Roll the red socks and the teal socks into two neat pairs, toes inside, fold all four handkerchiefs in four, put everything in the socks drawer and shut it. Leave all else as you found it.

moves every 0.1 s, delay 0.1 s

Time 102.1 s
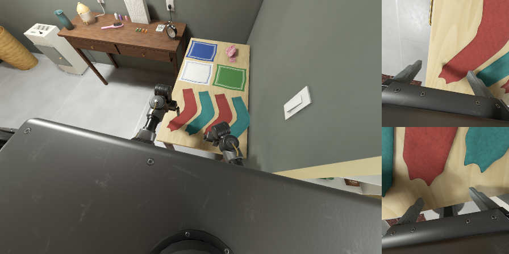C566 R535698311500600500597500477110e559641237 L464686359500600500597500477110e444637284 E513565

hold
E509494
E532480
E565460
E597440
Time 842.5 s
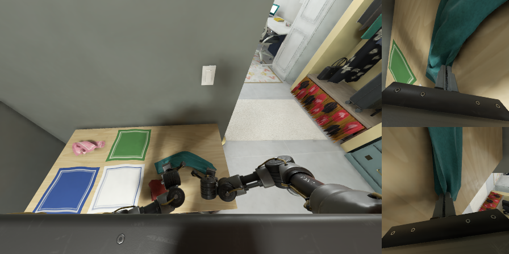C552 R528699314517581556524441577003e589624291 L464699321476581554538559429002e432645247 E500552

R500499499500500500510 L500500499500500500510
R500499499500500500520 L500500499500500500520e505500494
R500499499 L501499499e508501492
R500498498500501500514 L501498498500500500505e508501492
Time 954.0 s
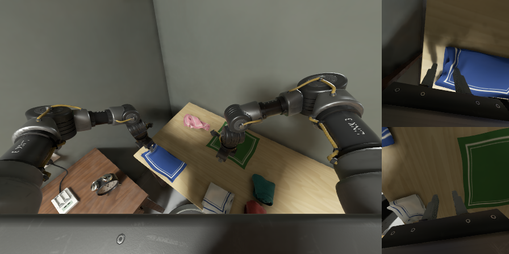C552 R541659321500600500556500583034e593560326 L435678344503600498582496442040e389579315 E500552

L504502499
L508505498
L506507499
L502508500
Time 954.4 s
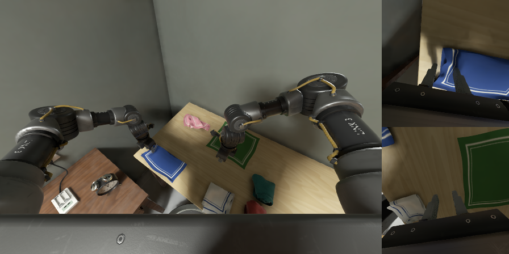C552 R541659321500600500556500583034e593560326 L437680343503600498582496442040e391580315 E500552

L500506500
L500502499500500500495
L501502498
L502502497500500500489
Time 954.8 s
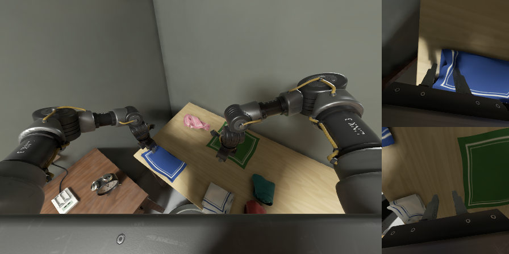C552 R540659321500600500556500583034e593560326 L437681344503600498582497443035e392581315 E500552

L503502497
L503502497500500500492
L503502497
L502502498500500500494
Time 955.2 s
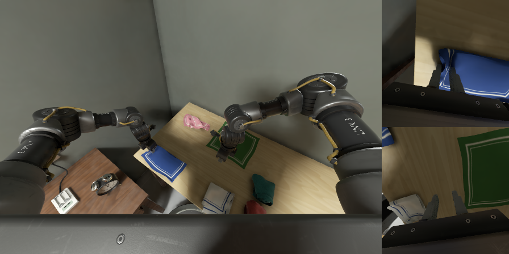C552 R540659321500600500556500583034e593560326 L438681343503600498582497443020e392582315 E500552

L503502498
L503502498500500500493
L504502497500500500493
L504502496500500501495
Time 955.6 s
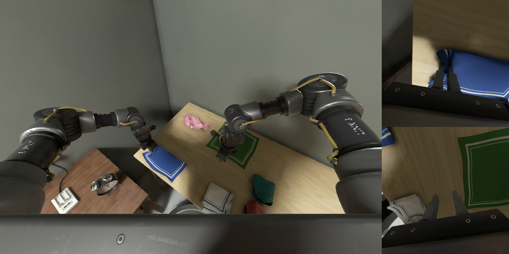C552 R540659321500600500556500583034e593560326 L440681342503600498582497443009e392582316 E500552

L504502497500500500495
L502502498
hold
hold
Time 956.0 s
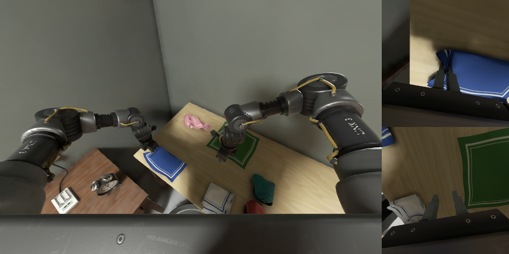C552 R540659321500600500556500583034e593560326 L440681341503600499582497443007e392582316 E500552

L505492496501501502500e503493504
L510482492502501503500e505488507
L515473490502500504500
L517473488502499503500e510483510
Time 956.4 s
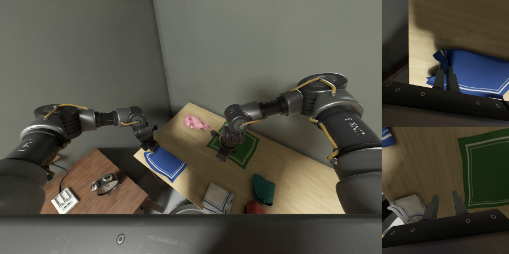C552 R541659321500600500556500583034e593560326 L444674338499600501582501442007e394578318 E500552

L512482491501500502500
hold
hold
hold
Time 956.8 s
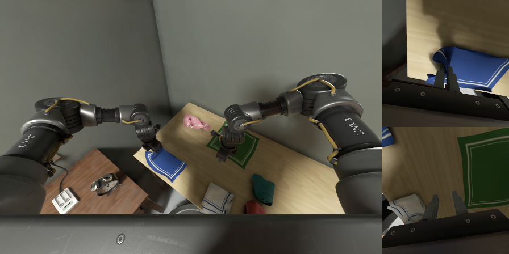C552 R540659321500600500556500583034e593560326 L447670336498600502582503442007e396575320 E500552

hold
L501499500
hold
L505495497501500501500e504493504
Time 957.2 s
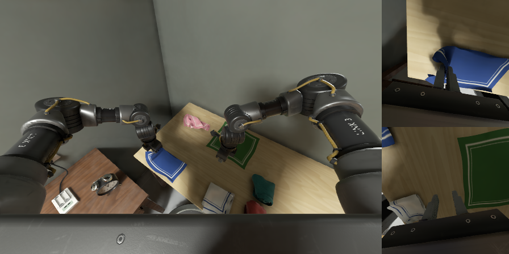C552 R540659321500600500556500583034e593560326 L447670336498600502582503442007e396575320 E500552

L515484490502500503500e521478514
L526477482504500506500e537469521
L532478478505500507500e553468522
L534488476505500508500e565474519
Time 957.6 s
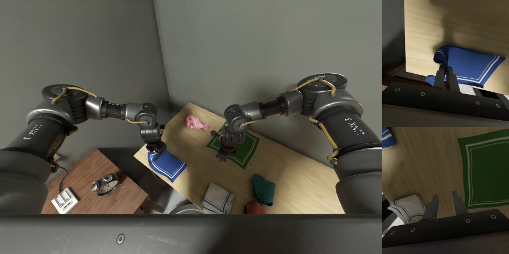C552 R541659321500600500556500583034e593560326 L456663330491599507581512443007e410565327 E500552

L532500477505500508500e570488513
L529512479505500508500e567508505
L528521481505500508500e567516499
L526525482505500507500e566516494
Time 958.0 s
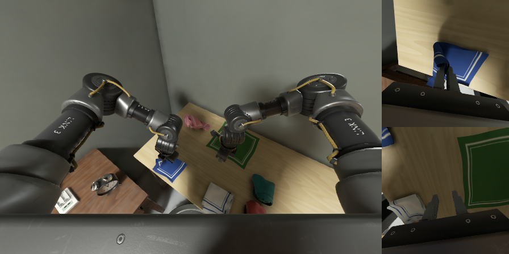C552 R541659321500600500556500583034e593560326 L469666321479597515579525444007e438565330 E500552

L525527482505500507500e560521489
L522524484504500505500e546523487
L518517487e529519489
L513511490e516515492
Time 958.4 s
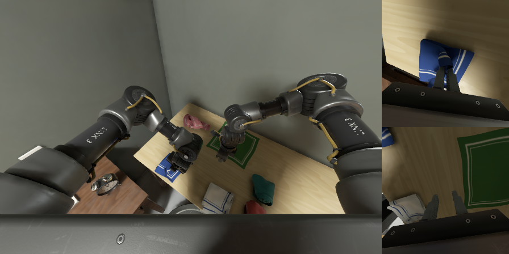C552 R540659321500600500556500583034e593560326 L478676315472594520577534446007e458573325 E500552

L507505495500500500500e506509496
hold
hold
hold
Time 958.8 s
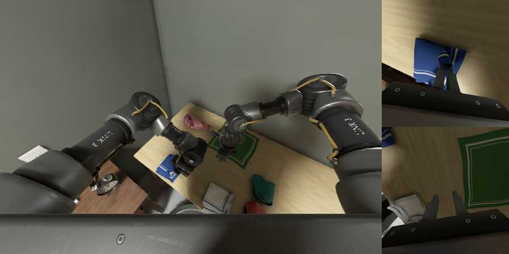C552 R540659321500600500556500583034e593560326 L480678313472594520577534446007e460575324 E500552

L502501497499500498500
L503503495498500497500
L502502496497500496500
L501501498497500496505
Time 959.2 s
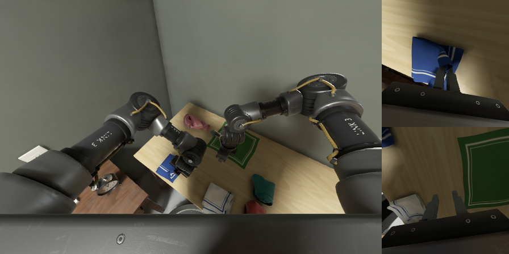C552 R540659321500600500556500583034e593560326 L481678312475595518578530445007e457576325 E500552

L501500500497500496500
L501500499497500496509
L502499499497500495500
L502500498496500493503
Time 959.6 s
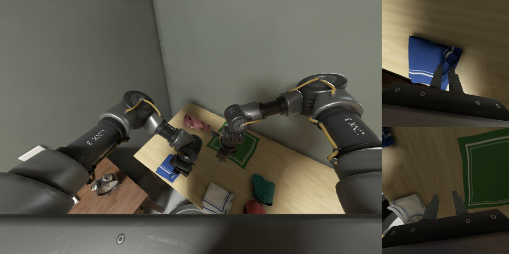C552 R540659321500600500556500583034e593560326 L482678312481597513580523444016e452575326 E500552

L502500498494500492500
L502500498494500492500
L502501499494500492500e469505502
L502502498494500491503e465512499
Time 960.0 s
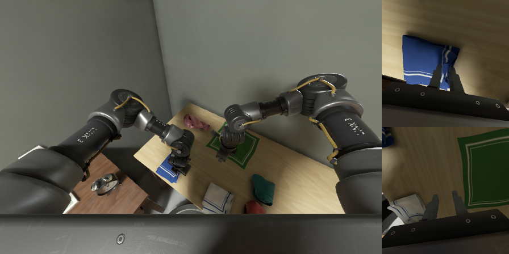C552 R541659321500600500556500583034e593560326 L483678311491599506581511443019e444575327 E500552

L502502498494500490500
L503501498494500491500
L505501496
L508501495498500498500
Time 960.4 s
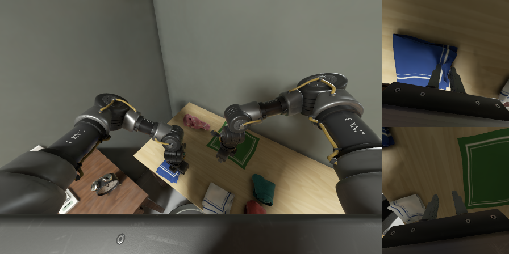C552 R541659321500600500556500583034e594560326 L484679310504600497582495442022e431579327 E500552

L510501494
L510500494
L509500493
L508497493501500500509
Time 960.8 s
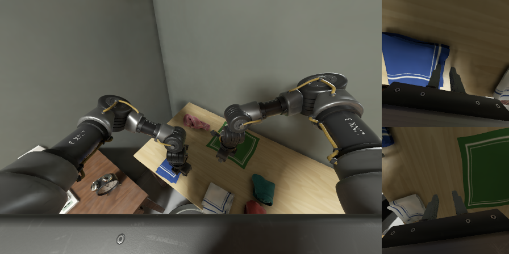C552 R540659321500600500556500583034e593560326 L488679307504600497582495443022e434580326 E500552

L507480495502500503500
L506465496503500504500
L503471498503500504500
L501489499501500502500
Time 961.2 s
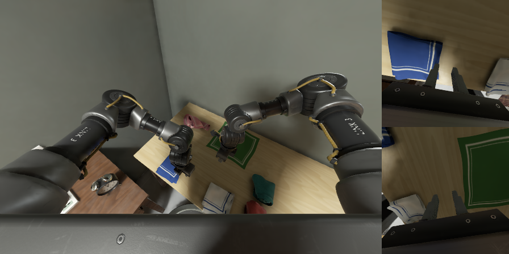C552 R540659321500600500556500583034e593560326 L490669306500600500582500442031e440574328 E500552

L499499500
hold
hold
hold
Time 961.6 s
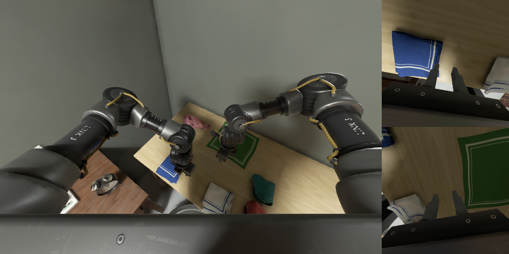C552 R541659320500600500556500583034e594560325 L490669305500600500582500442031e441573328 E500552

hold
B500500497
B500500487
B500500472
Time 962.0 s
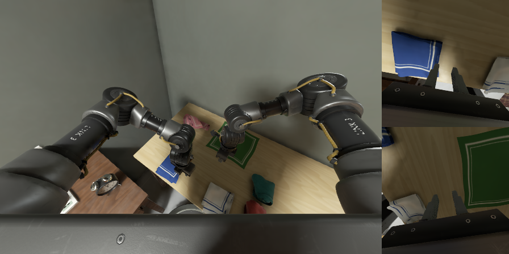C552 R541659321500600500556500583034e594560326 L490669305500600500582500443031e441573328 E500552

R502500499 B500500457
L503500500 B500500446
B500500438
B500500431
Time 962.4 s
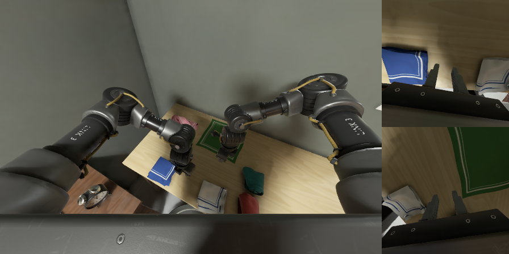C552 R541659320500600500556500583034e591560328 L490669306500600500582500443031e438573326 E500552

B500500428
L500499499 B500500428
B500500433
B500500440
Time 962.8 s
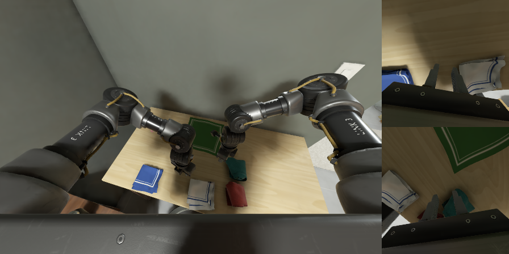C552 R541659320500600500556500583034e593560326 L490669305500600500582500442031e441573328 E500552

B500500449
B500500460
L498500500 B500500474
B500500489
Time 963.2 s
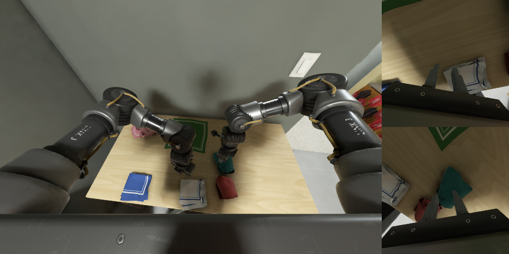C552 R541659320500600500556500583034e593560326 L490669306500600500582500442031e440573328 E500552

R498500501
hold
L499500500
hold
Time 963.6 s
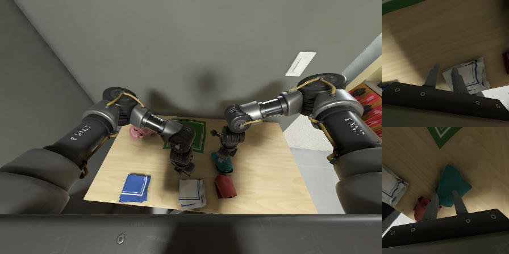C552 R541659321500600500556500583034e594560326 L490669306500600500582500442031e441573328 E500552

hold
hold
hold
R492502508500496500500 L492500514500508500500
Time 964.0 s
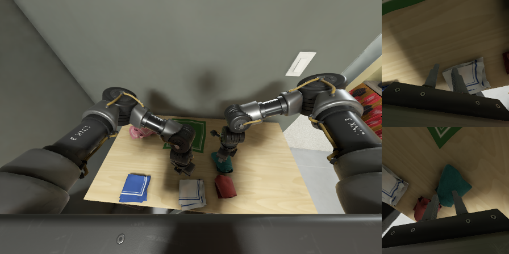C552 R540659321500600500556500583034e593560326 L490669306500600500582500442031e441573328 E500552

R485503516500493500500 L485500528500515500503
R481504521500491500500 L481499535500519500500
R481504521500491500500 L482500534500519500500
R482504520500491500500 L483500534500519500500
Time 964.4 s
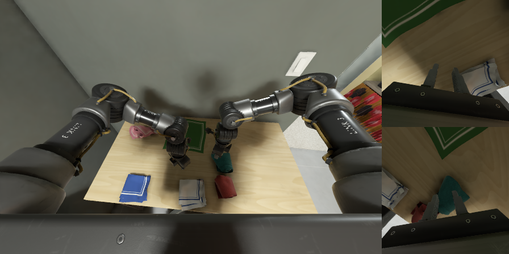C552 R534661328500600500546500589034e587561327 L484669318500600500565500424034e432570329 E500552

R483504520500491500503 L483499534500519500500e485486502
R483504520501491500500 L482499533500519500500
R482504520501491500500 L482499534500519500500
R482504521500491500500 L482500534500519500503
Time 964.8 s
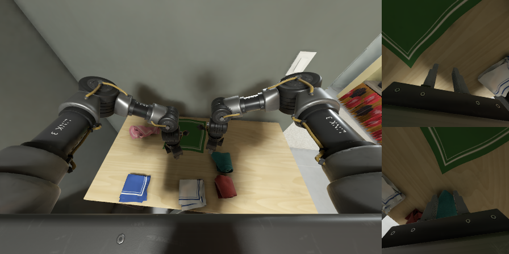C552 R526662337500600500534500594037e577561329 L476668333500600500542500409034e426564330 E500552

R483505520500491500500 L483500533500519500500
R484509519501491500500 L485503530500518500500
R485513517501492500500 L487506526500516500500
R485515516500492500500e475507500 L488507524501516500500
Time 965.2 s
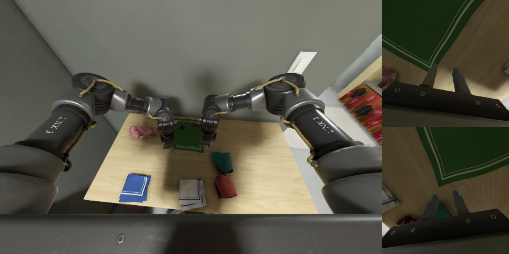C552 R519666345500600500522500598037e568564330 L470670346500600499517499401037e424563330 E500552

R486515516500492500500 L488507524501516500500
R485515516501492500500 L488507524500516500500
R486516515501493500500 L489509522500515500500
R491520509500495500500 L494516514500509500500e503514497
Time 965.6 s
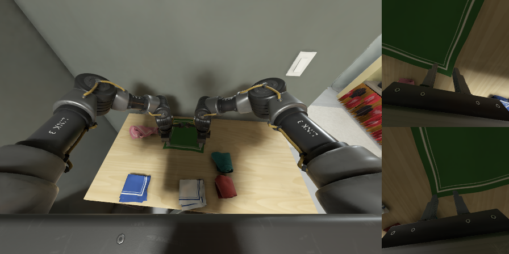C552 R513673352500600500510500599037e558568329 L465673355500600500494500400037e426564330 E500552

R498523503500498500500 L498522505
R500518500 L500518500
R501510500 L500509499501500500500
R500505500 L500504499
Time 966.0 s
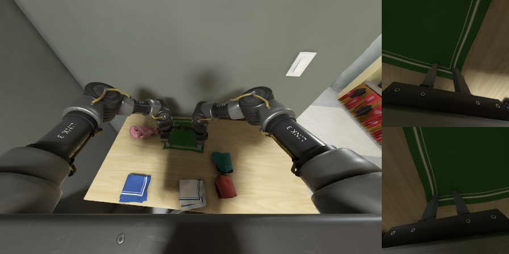C552 R513680352500600500509500600037e554574327 L464680357500600500491500400037e427570329 E500552

R500503498 L500504497
R499502490 L499503490
R498501481500500500497 L498501480500500500497e486504498
R498501475500500500490 L497501475e482507497
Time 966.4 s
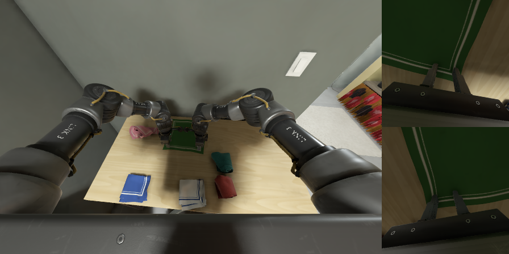C552 R512681349500600500509500600037e556574327 L464681353500600500491500400037e424571328 E500552

R498501474500500500497 L498501474e484506497
R498501474500500500509 L498501475
R498501475 L498501475
R499501475 L498502474
